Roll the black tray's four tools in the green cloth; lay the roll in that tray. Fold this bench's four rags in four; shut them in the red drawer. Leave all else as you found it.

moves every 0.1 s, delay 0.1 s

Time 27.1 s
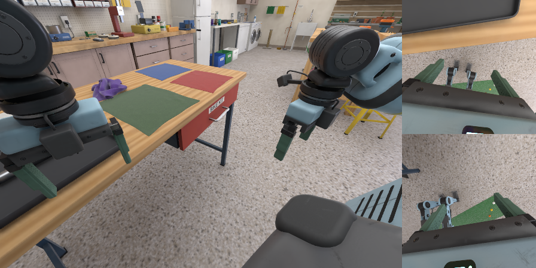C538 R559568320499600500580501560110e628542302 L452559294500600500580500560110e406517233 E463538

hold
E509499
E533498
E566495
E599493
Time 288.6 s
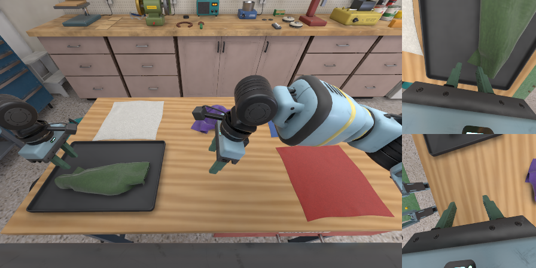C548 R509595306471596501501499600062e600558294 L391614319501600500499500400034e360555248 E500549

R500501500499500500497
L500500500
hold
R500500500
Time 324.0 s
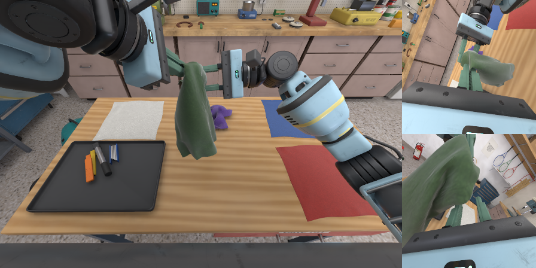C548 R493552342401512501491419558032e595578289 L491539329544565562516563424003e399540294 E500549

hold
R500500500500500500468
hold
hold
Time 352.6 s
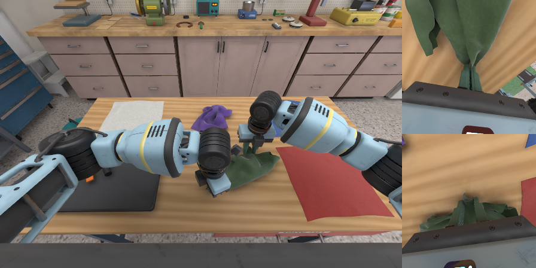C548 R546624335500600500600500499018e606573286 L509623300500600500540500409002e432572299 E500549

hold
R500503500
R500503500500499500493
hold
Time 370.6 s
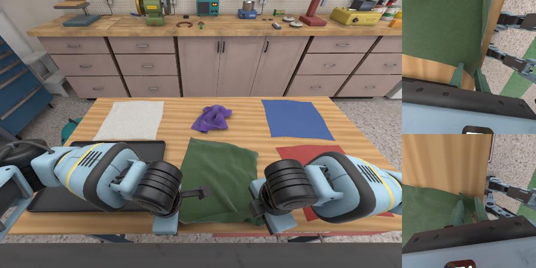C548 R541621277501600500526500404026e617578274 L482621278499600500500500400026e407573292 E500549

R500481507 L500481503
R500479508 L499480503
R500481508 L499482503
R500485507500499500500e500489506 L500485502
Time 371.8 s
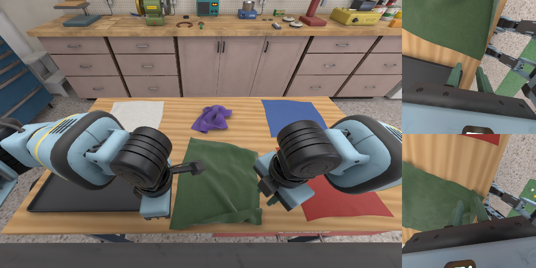C548 R544605286501600500550500413029e619564279 L478604283500600500511500401034e403561294 E500549

R507493505500483500500 L492492505500493500500
R507493505500483501500 L491493504500492500500
R507493505500482500500 L491493505500492500500
R507494505500481500500 L491493504500492500505
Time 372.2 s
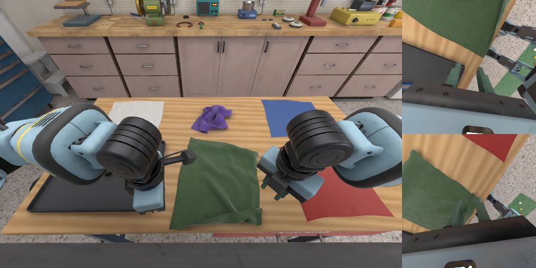C548 R547602288500600500571500429029e622561277 L475600285500600500521500402037e399559293 E500549

R508495504500481500500 L490493504500492500500
R508495504499481500500 L490494505500492500500
R508495504499481500500 L491494505500492500500
R508496504500481500500 L491495504500492500503
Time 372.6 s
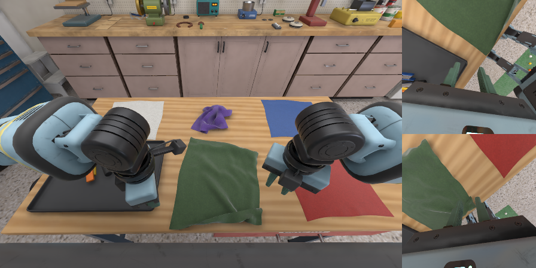C548 R550599290500600500588500452029e625559275 L471598286500600500533500406042e395557290 E500549

R508496504500482500500 L491495504500493500500
R507496503500483500500 L491495504500493500500
R506497503500485500500 L492495503500493500500
R506498503500485500500 L492496503500493500500
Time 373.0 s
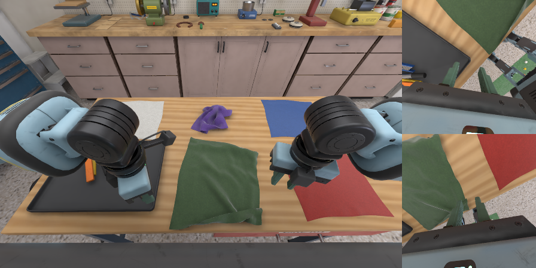C548 R554598291500600500598500478029e627558272 L466595288501600500544500410045e391556288 E500549

R506498503500485500500 L492496503500494500500
R507497503500485500500 L493496503500494500500
R507497503500485500500 L492496503500493500500
R507498502500485499500 L492496504500493500500
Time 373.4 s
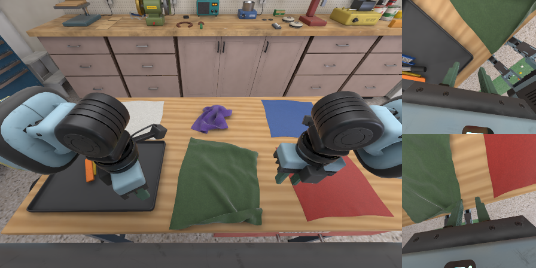C548 R556597292499600501600501498029e629557270 L463594289501600500552500414045e388555286 E500549

R507498502500484499500 L491496504500493500500
R507498503499484500500e505494495 L491496503500493500500
R507498503499484500500 L491496503500493500500
R508498502500483500500 L491496503500493500500
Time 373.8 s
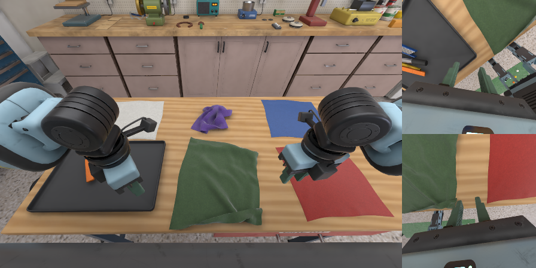C548 R559596293500600500598500522029e631555268 L460592291501600500560500420045e384554283 E500549

R508498503500483500500 L491497503500492500500
R507498503500483500500 L491497503500492501500
R507498502500483500500 L491496504499492501500
R508499502500483500500 L491496504500492500500
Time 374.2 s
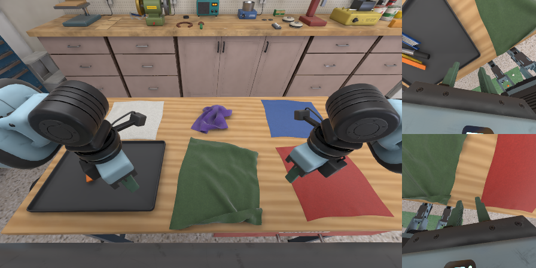C548 R562595295500600500589500546029e633554266 L456590292500600500569500428045e381553281 E500549

R508499503500483500500 L491497503500492500500
R507498503500483500500 L491497502500493500500
R507498503500483500500 L491497503500493500500
R508498502500483500500 L491497503500493500500
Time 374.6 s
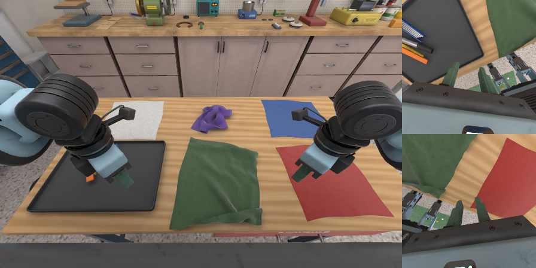C548 R566594296500600500574500567029e635554263 L452589293501600500577500436045e378552278 E500549

R508499502500484500500 L491497503500492500500
R507499502500484500500 L491497503500492500500
R507499502499484500500 L491497503500493500500
R507498502499485500500 L492497502500493500500
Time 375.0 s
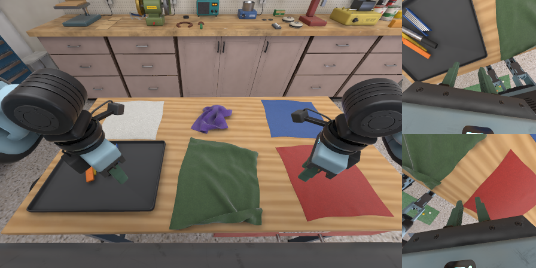C548 R569594297499600500555500583029e636553261 L448588295501600500584499446045e375551275 E500549

R507499502500485500500 L492498502500493500500
R507499501500486500500 L492498503500494500500
R506499501500487500500 L492498503500494500500
R506499502500487499500 L493498502500494500500
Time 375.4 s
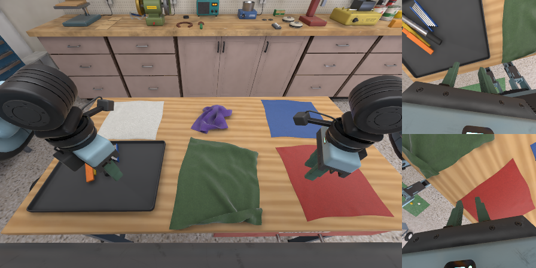C548 R572593297499600500537500593029e637553259 L444587296501600500589499454045e373550272 E500549

R506499502500487499500 L494498502500494500500
R505499501500488500500 L494498502500495500500
R505499501500489500500 L494498502500495500500
R505500501500490500500 L494499501500495501500
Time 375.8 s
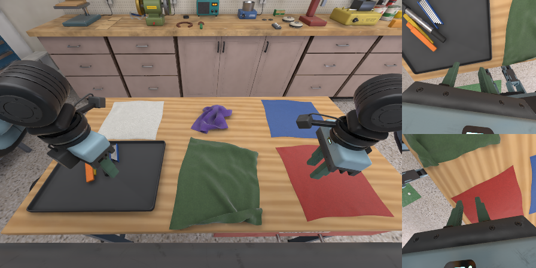C548 R574593298500600500517500599029e638552257 L441586297501600500593499462045e371550270 E500549

R504500501500491500500 L495499501500496501500
R504500501500492500500 L496499501500496500500
R503499501500493500500 L496499501500497500500
R503499500500494500500 L496499501500497500500
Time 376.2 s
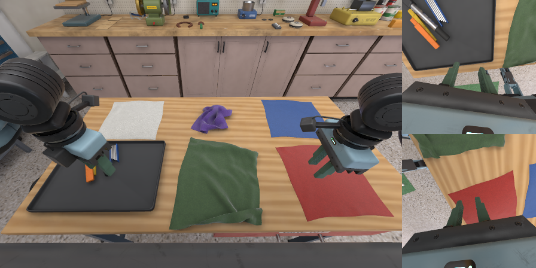C548 R576593299500600500505500600029e639552256 L440585297500600500594500467045e370549269 E500549

R502500500500495500500 L497500501
R502500500500496500500 L498500501500498500500
hold
hold
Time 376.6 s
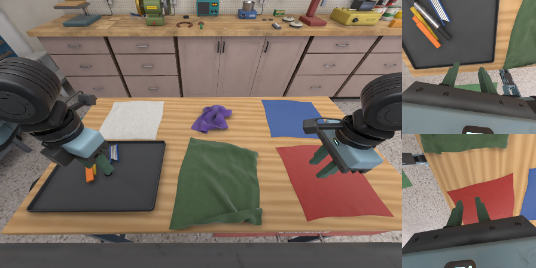C548 R576593298500600500501500600029e639552255 L439585297500600500595500470045e370549268 E500549

hold
L495502502500497500500
L489504504500494500500
L483506506500491500500
L480507508500489500500
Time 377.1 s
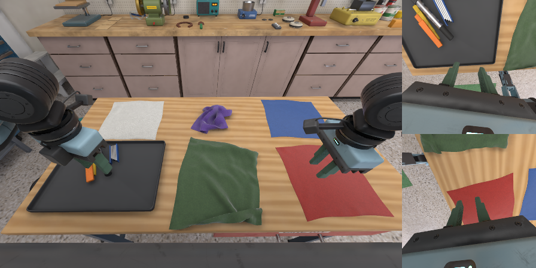C548 R576593298500600500501500600029e639552255 L436586298500600500597500475045e367549265 E500549

L477509510500488500500
L476510510500487500497
L475511511500486500500e492498484
L475512511500485500500e492497484
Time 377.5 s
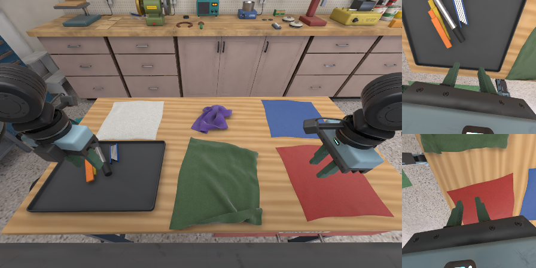C548 R576593298500600500501500600029e639552255 L426590303500600500600500494042e363550258 E500549

L477512511500486500500
L479512511500487501500
L481513511500487501500
L482514512500486500500
